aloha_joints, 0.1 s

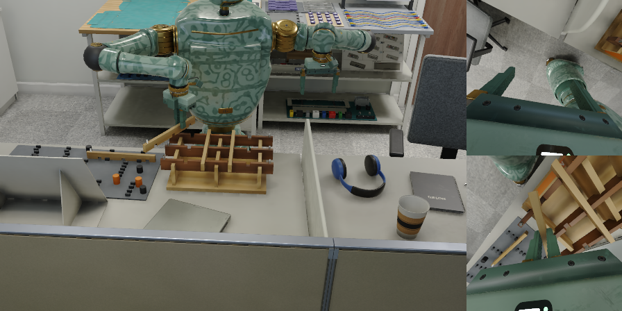R joints 108 49 -95 124 -120 106 -96, 422 -190 168, -1 0 -100, 68 73 -1, 11. L joints 77 81 -45 140 153 -134 109, 333 327 234, 0 0 -100, 0 -100 0, 110. Torso joints 239. Base. Camera 2011 -216 1007, -84 11 -52, 13 99 1
[1.345, 1.419, -0.780, 2.439, 2.677, -2.347, 1.901, 1.00, 1.893, 0.863, -1.662, 2.171, -2.094, 1.852, -1.676, 0.10, 0.239, 0.000, 0.000, 0.000]

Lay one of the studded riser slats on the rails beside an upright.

[1.344, 1.420, -0.779, 2.438, 2.675, -2.344, 1.897, 1.00, 1.880, 0.682, -1.653, 2.084, -2.085, 1.831, -1.702, 0.00, 0.239, 0.000, 0.000, 0.000]
